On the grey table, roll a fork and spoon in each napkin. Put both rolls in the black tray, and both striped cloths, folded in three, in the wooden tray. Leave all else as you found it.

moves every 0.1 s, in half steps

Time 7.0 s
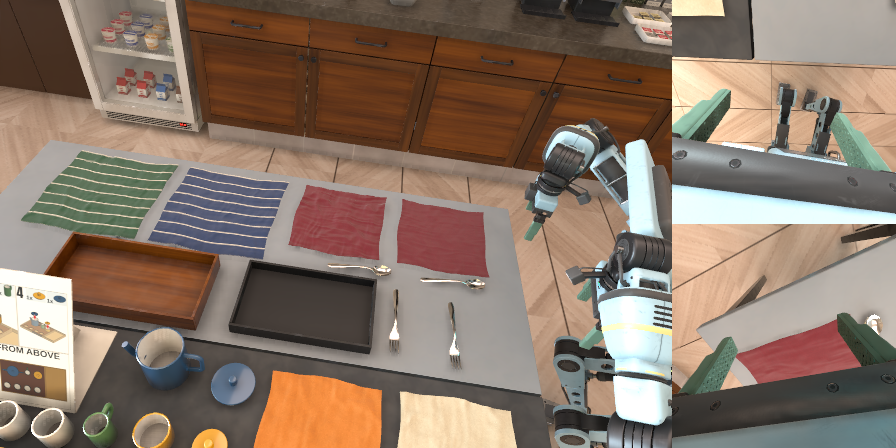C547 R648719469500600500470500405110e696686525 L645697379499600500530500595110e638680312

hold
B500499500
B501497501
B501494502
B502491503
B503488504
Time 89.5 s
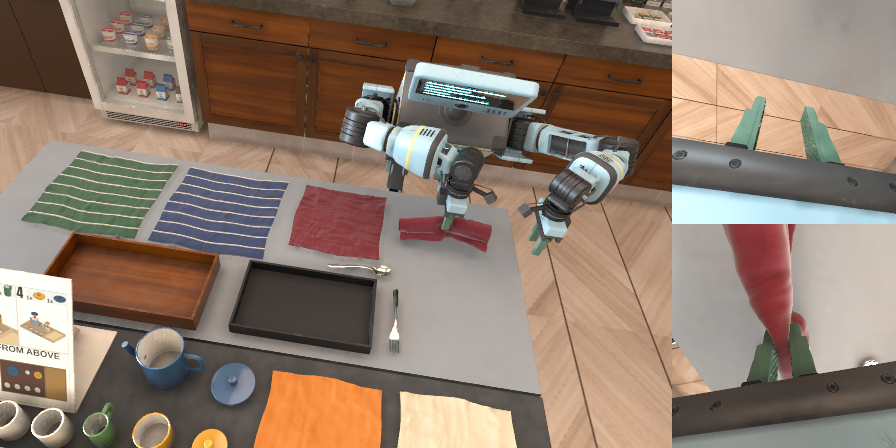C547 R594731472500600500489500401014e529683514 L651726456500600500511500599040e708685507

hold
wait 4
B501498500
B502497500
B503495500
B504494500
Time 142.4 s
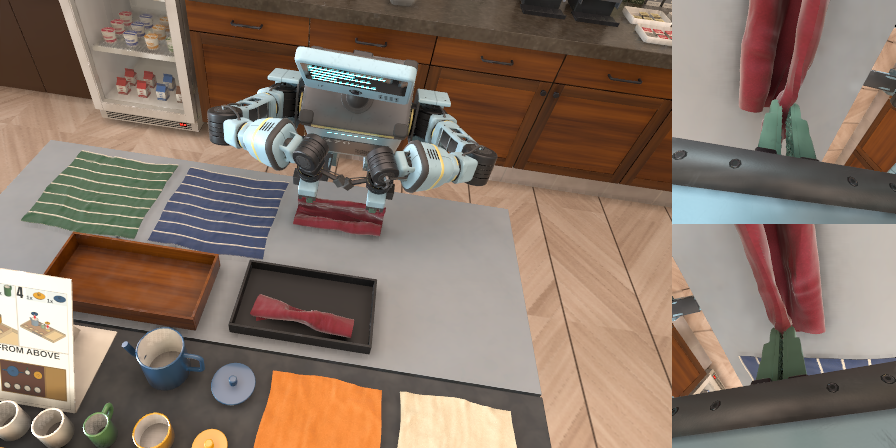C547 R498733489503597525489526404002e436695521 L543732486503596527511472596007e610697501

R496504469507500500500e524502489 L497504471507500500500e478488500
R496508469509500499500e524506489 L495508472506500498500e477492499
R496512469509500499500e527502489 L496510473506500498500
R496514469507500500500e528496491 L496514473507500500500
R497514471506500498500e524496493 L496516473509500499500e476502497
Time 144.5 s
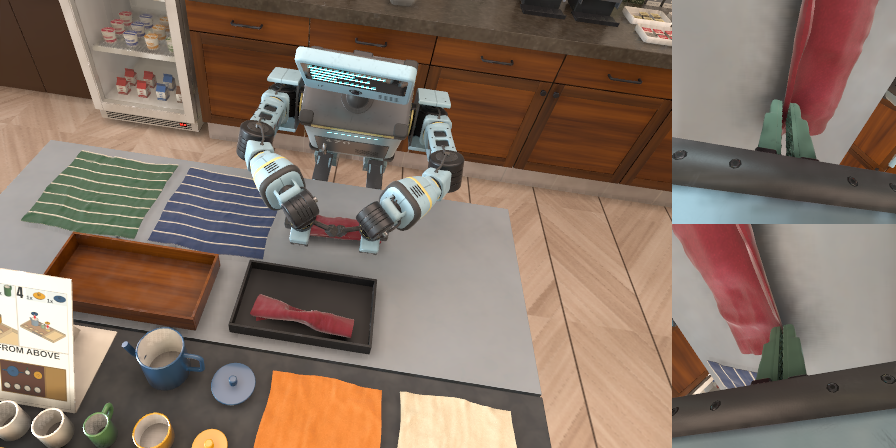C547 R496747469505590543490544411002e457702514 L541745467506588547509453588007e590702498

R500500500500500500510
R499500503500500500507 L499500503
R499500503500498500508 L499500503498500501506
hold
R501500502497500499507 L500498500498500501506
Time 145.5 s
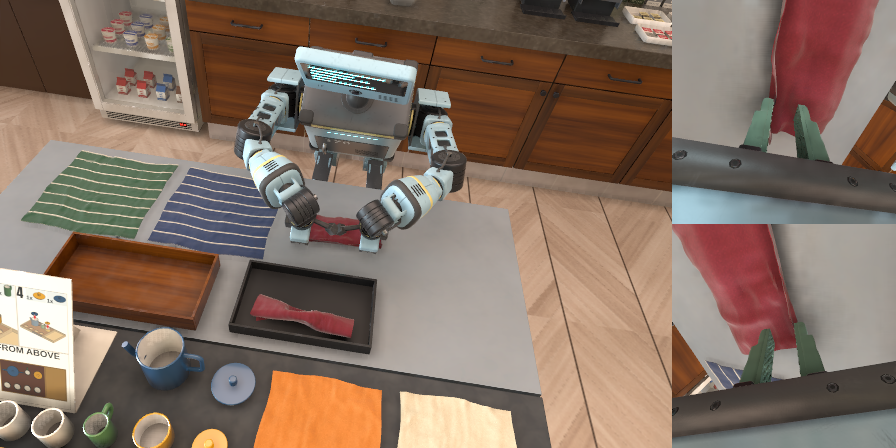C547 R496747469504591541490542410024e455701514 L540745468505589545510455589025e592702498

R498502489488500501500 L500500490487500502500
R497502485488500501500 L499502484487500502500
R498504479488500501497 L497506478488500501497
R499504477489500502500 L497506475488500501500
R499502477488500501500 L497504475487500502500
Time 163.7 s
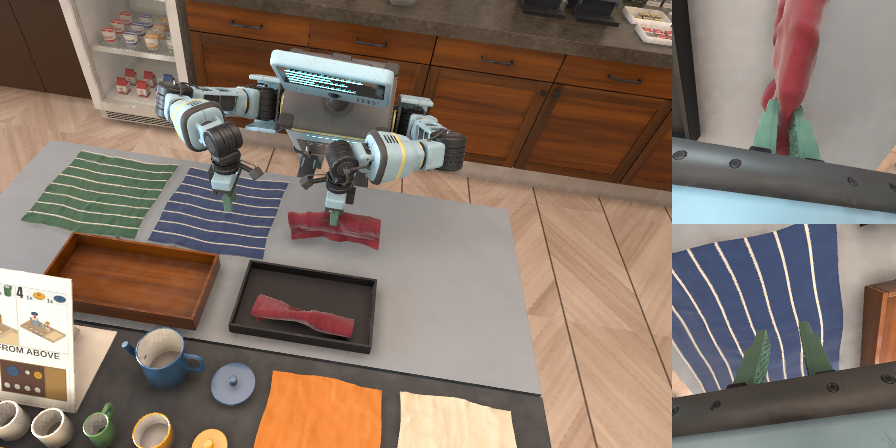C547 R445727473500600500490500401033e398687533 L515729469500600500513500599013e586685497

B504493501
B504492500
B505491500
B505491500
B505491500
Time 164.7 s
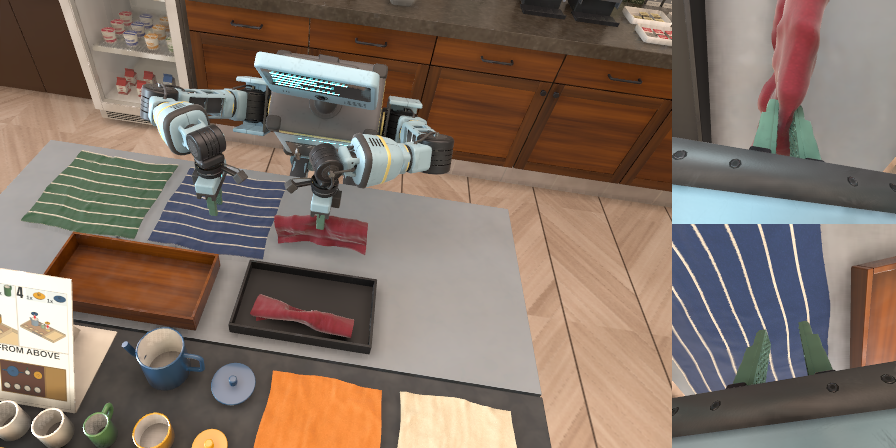C547 R436727468500600500490500400033e389687528 L506729465500600500513500599013e577685493

B502495500
B502497500
B501498500
hold
B501499500
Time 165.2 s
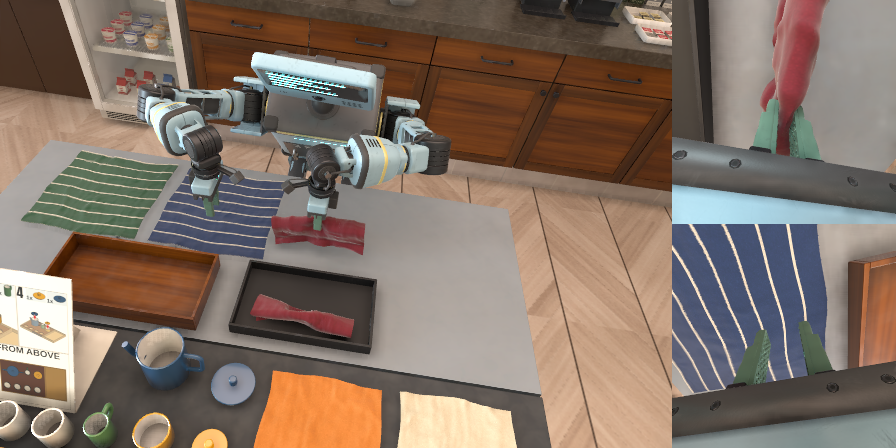C547 R434727468500600500490500400033e388687528 L504729464500600500513500599013e575685493

B502498500
B502496500
B503494501
B504493501
B505492500
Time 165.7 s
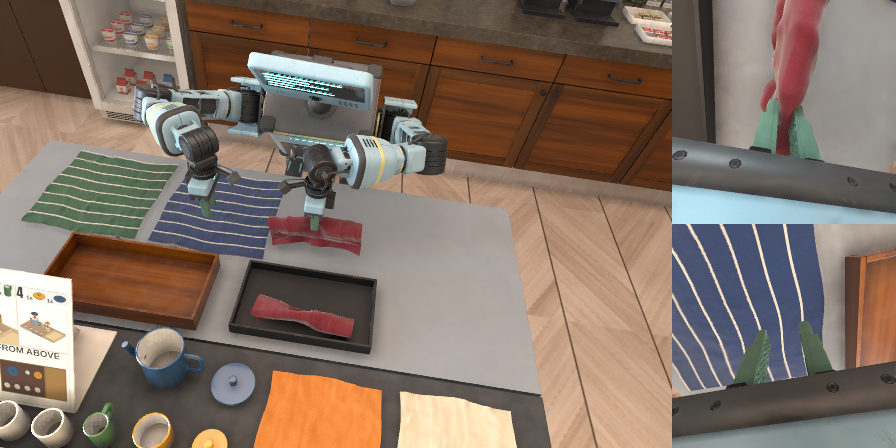C547 R432727467500600500490500400033e385687526 L502729463500600500513500599013e573685492

B505492500
B505491500
B504492500
B504493500
B504494501
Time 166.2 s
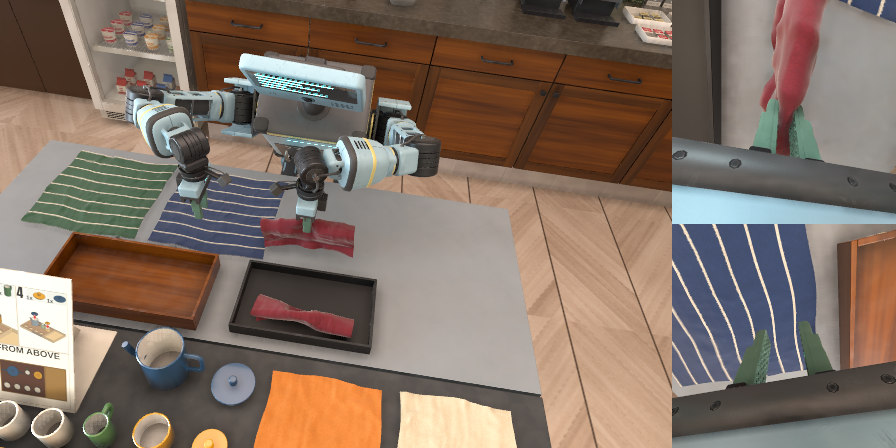C547 R427727465500600500490500400033e380687524 L497729461500600500513500599013e568685490

B503495501
B502496500
hold
hold
hold
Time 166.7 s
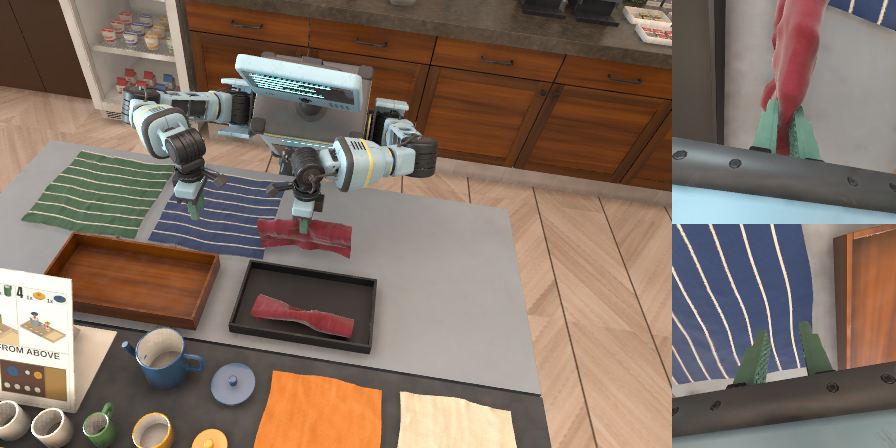C547 R425727464500600500490500400033e379687523 L495729460500600500513500599013e567685489

hold
hold
hold
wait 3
L502500496
L503500491
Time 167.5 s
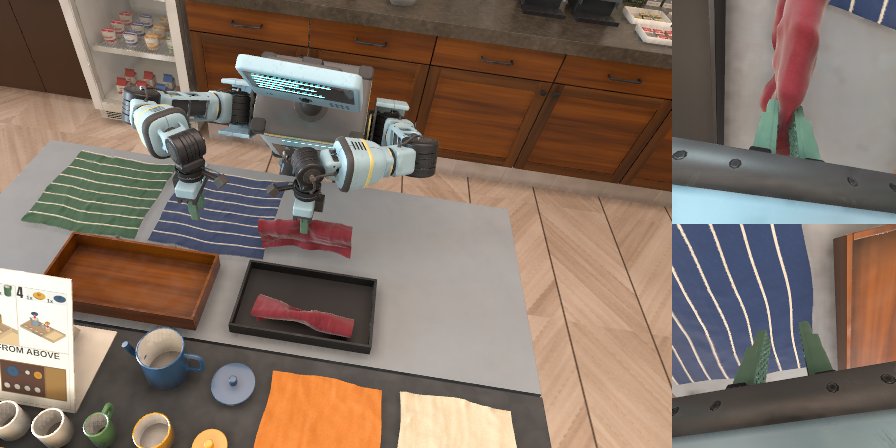C547 R425727464500600500490500400033e379687523 L496729460500600500513500599013e567685489

L505500482
L507500476
L510502472500502500500
L510504469
L509504467499502498500
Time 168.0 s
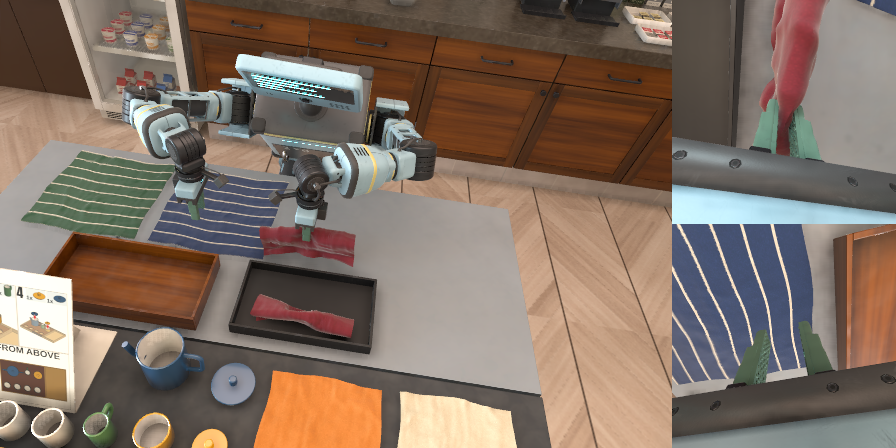C547 R425727464500600500490500400033e379687523 L498729453500600501514500599013e566687488

L509504467
L509506467
L509506467498502501500
L507508468
L509510470e488502496
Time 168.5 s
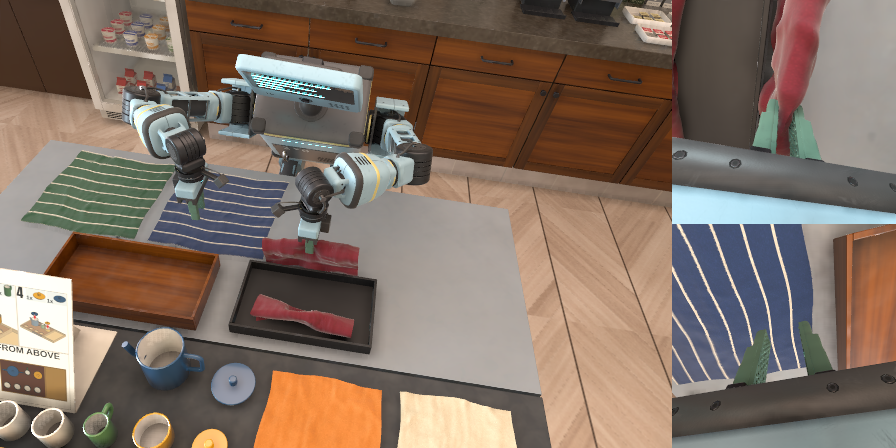C547 R425727464500600500490500400033e379687523 L500731444500600500515500599013e563689487

L509512470
L507510468500502500500
L505514468
L500512468
L497510468
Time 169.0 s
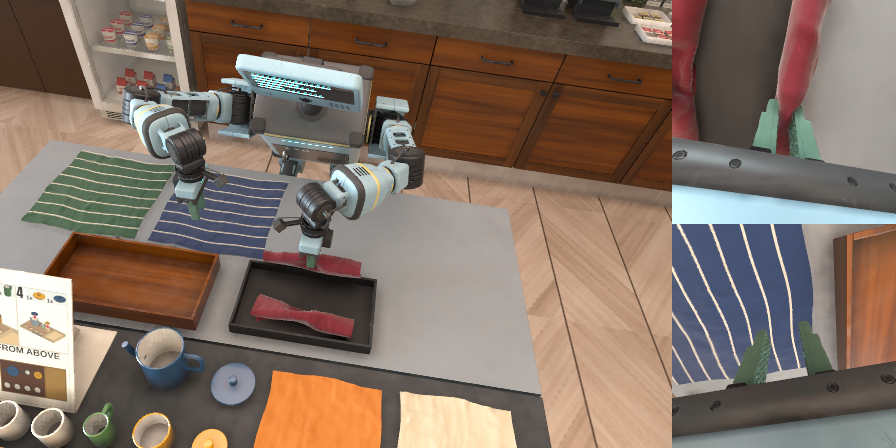C547 R425727464500600500490500400033e379687523 L502735435500600500516500599013e559692486

L497508468
L497510468497502499500
L497512468
L496514469
L496518473500500500500
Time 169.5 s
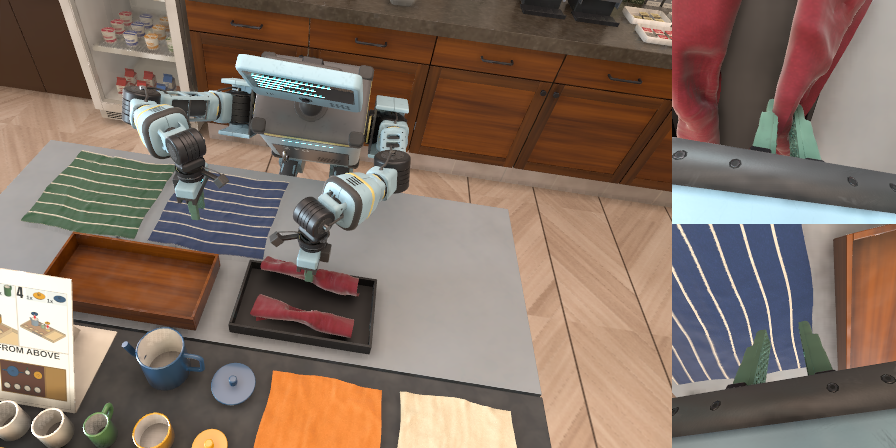C547 R425727464500600500490500400033e379687523 L501738426500600500517500599013e550696485

L497520478
L499518484
L500512490
L498508494
hold
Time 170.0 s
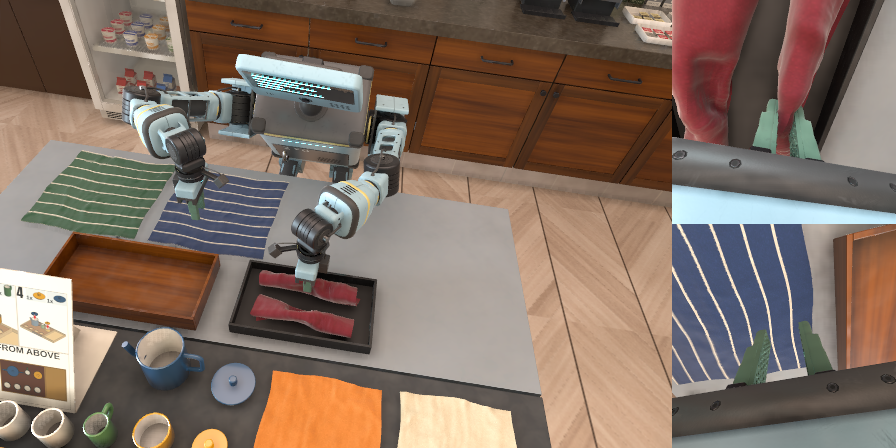C547 R425727464500600500490500400033e379687523 L500742422500600500517500599013e544699485

hold
hold
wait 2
L500502500
L502506499
L502508499
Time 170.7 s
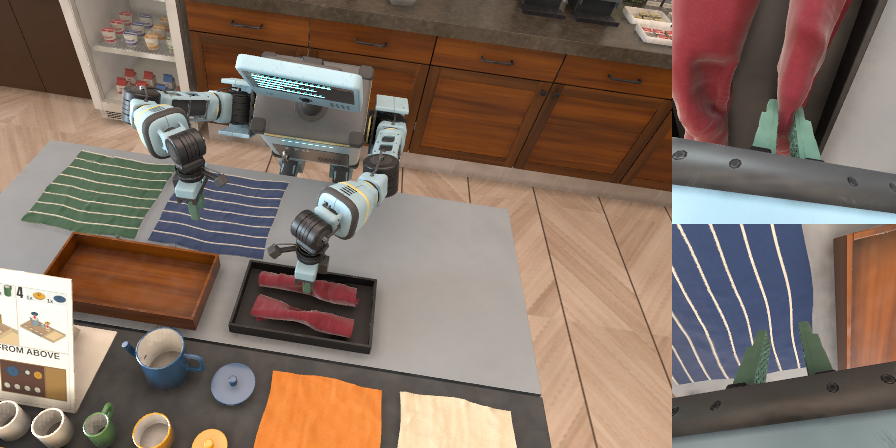C547 R425727464500600500490500400033e379687523 L500743422500600500517500599013e544700485

L501508497
L501508497
L499508498
L501510497
L500498500
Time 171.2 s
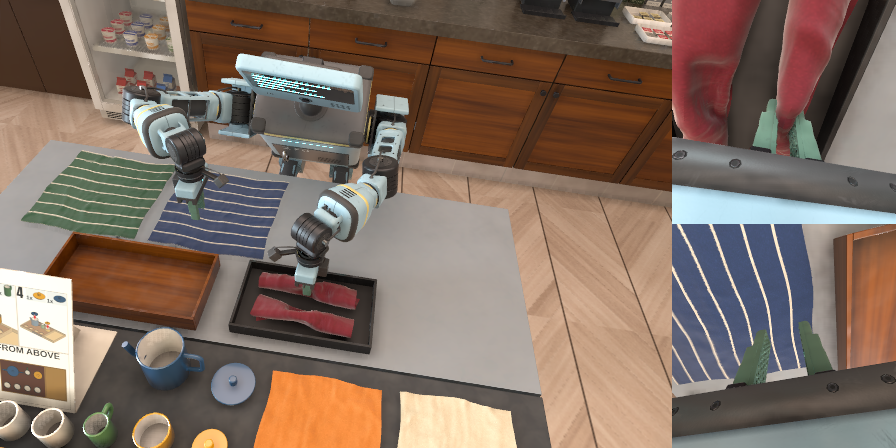C547 R425727464500600500490500400033e379687523 L500744422500600500517500599013e544701485

hold
L500500500
hold
hold
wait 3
L501500502500500500504
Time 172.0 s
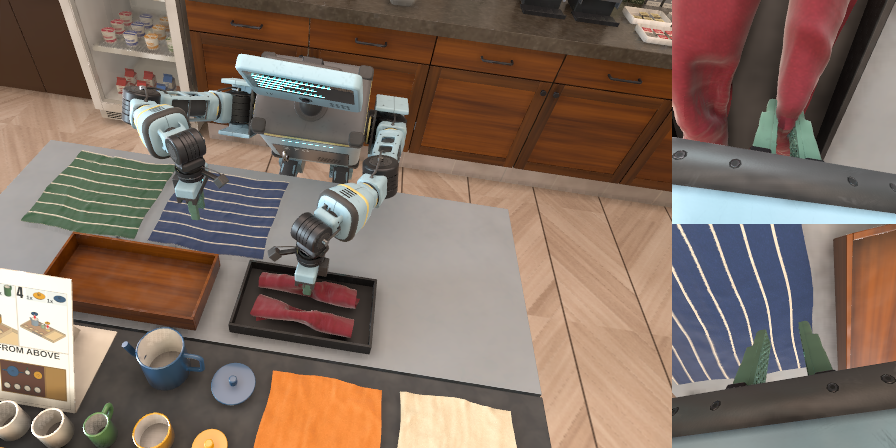C547 R425727464500600500490500400033e379687523 L500744422500600500517500599013e544701485

hold
L500500500501500502510
L499500498501500502504
hold
L500500500499500498508
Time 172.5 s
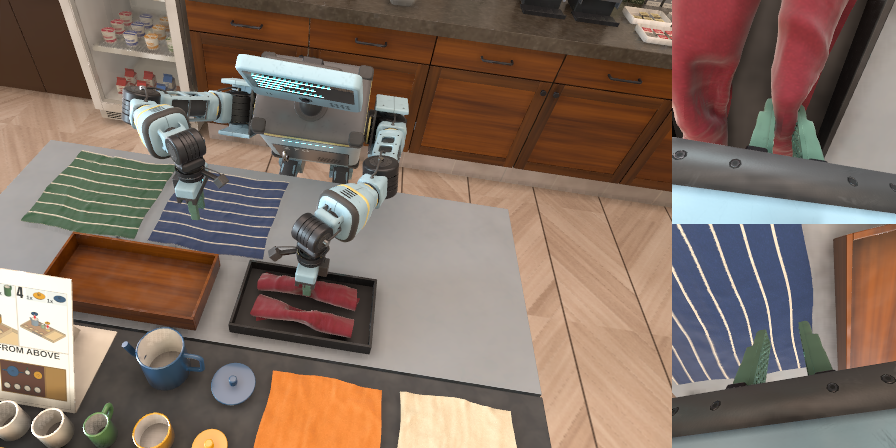C547 R425727464500600500490500400033e379687523 L500744422500600500517500599018e544701485

hold
L500500500500500500500
L500500500500500500509
hold
L500498500500500500509
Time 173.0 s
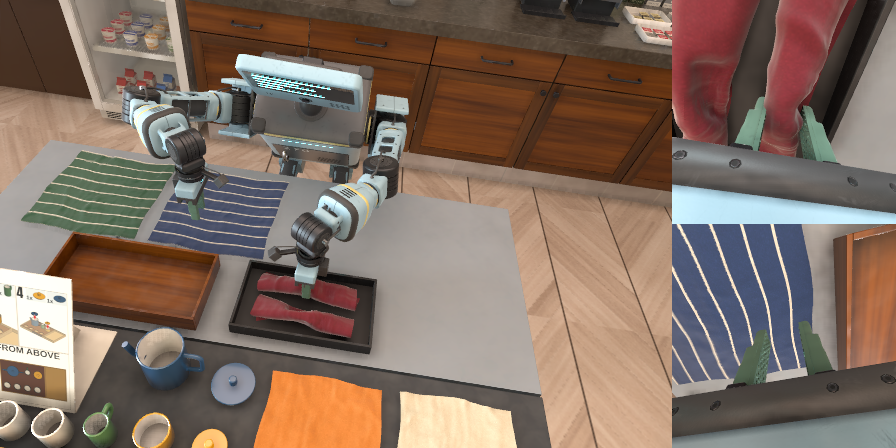C547 R425727464500600500490500400033e379687523 L500744422500600500517500599041e544701485

L500494500
L500492500
L501486502
L501476502
L502462503
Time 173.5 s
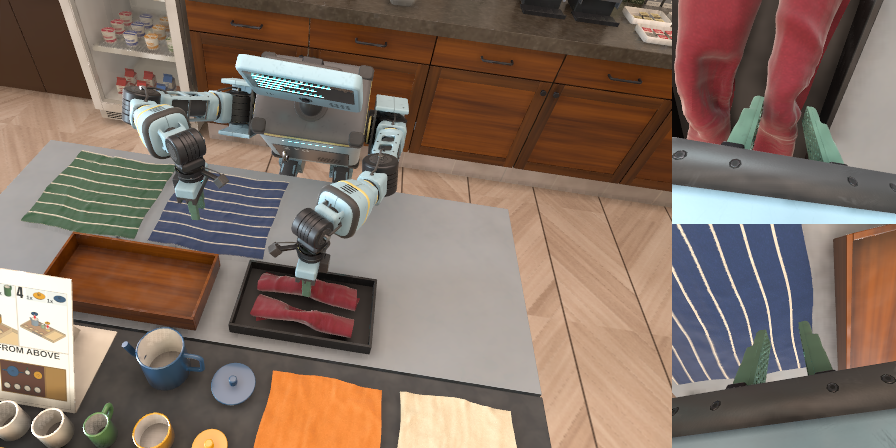C547 R425727464500600500490500400033e379687523 L501740422500600500517500599044e543699485

L503454508503498501496
L506458513503496501500
L509466516500496500493
L512472518500494500495
L512476521500494500496
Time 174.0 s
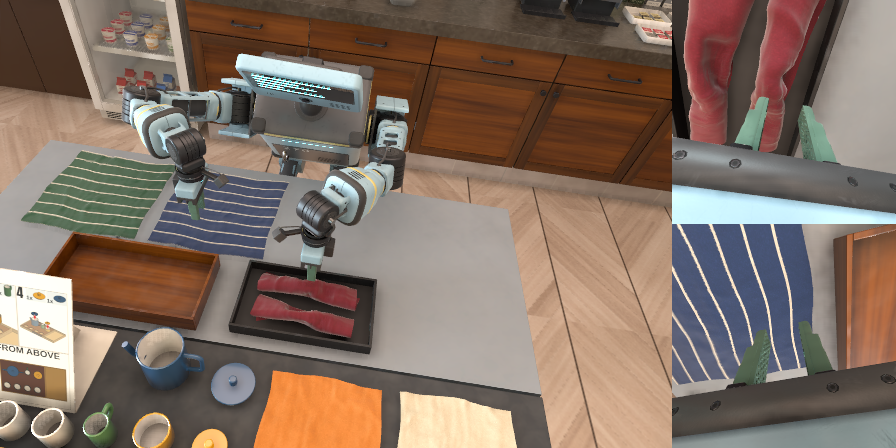C547 R425727464500600500490500400033e379687523 L503730426500600501513499599032e547694486

L508484519500496500500
L506492513
L503496505
L501498502
hold
hold
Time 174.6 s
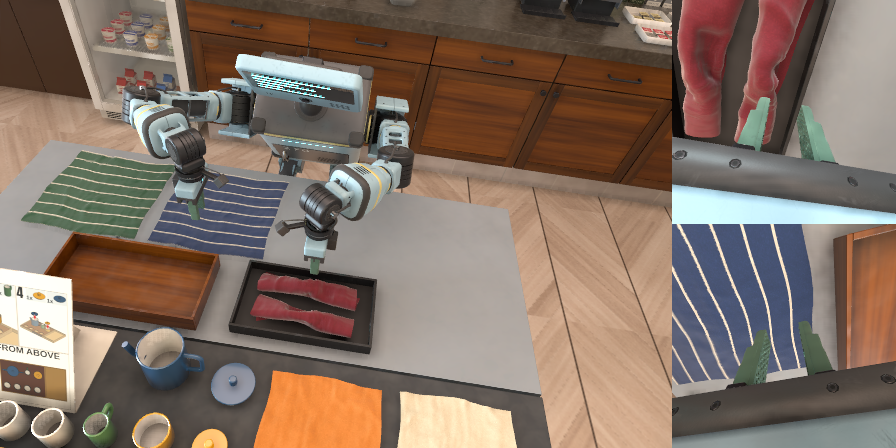C547 R425727464500600500490500400033e379687523 L504728429500600501512499599032e552692486

hold
B499497500
B497492500
B495486500
B494481499
B492477499
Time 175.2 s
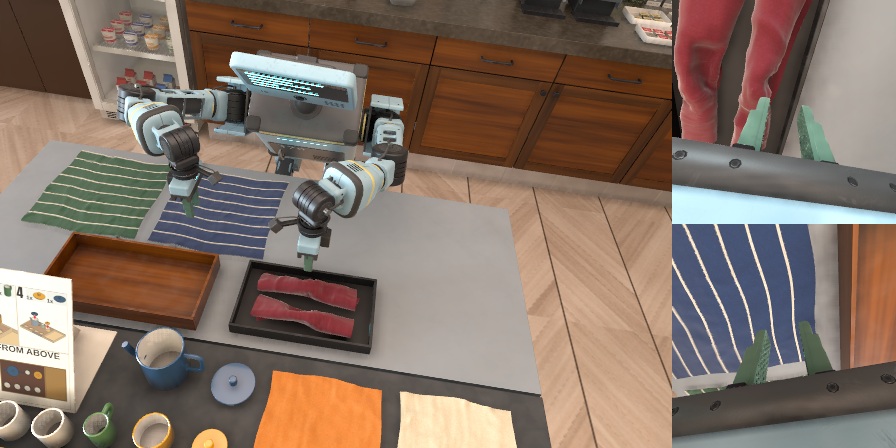C547 R420727466500600500490500400033e373687526 L499728431500600501512499599032e547692488

B491473499
B490470499
B489467499
B488466499
B487465499
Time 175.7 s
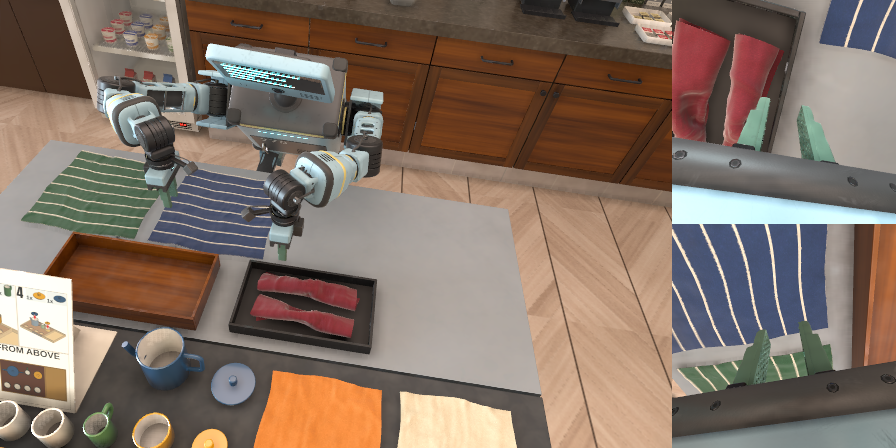C547 R403727474500600500490500401033e357687534 L482728439500600501512499599032e530692496

B487464499
B488464499
B489466499
B489469499
B490472499
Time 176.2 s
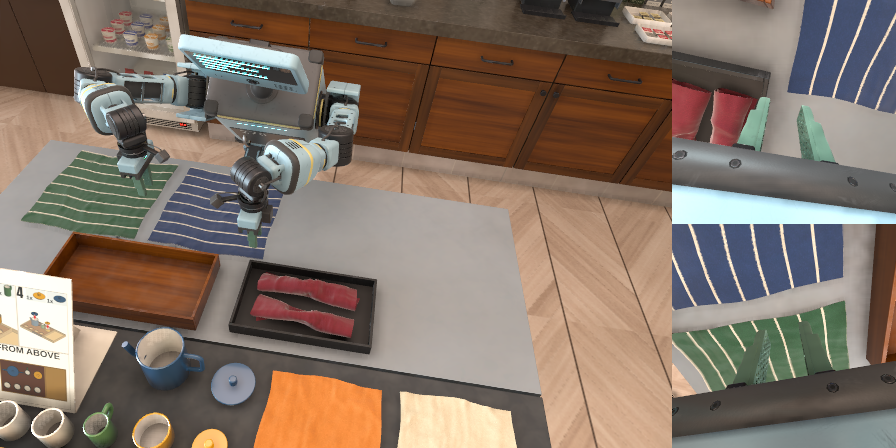C547 R384727483500600500490500401033e338687543 L463728447500600501513499599032e511692504

B492475499
B493479500
B495484500
B496489500
B498495499
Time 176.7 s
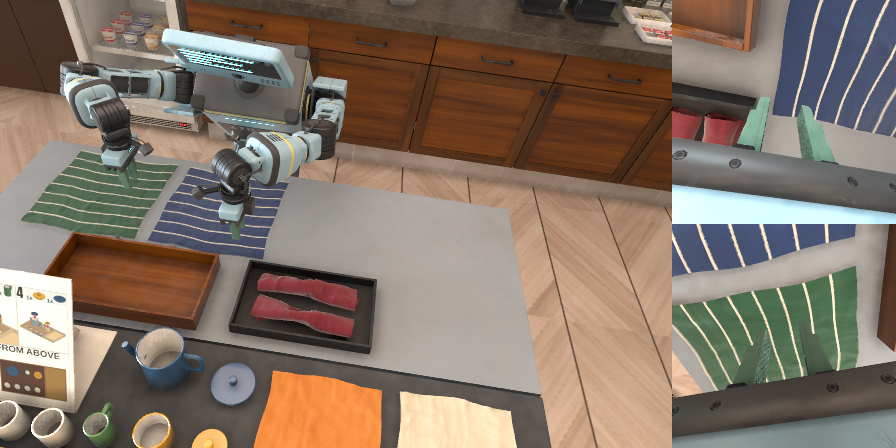C547 R374727488500600500489500401033e328687548 L452728452500600501513499599032e501692509

hold
hold
hold
hold
hold
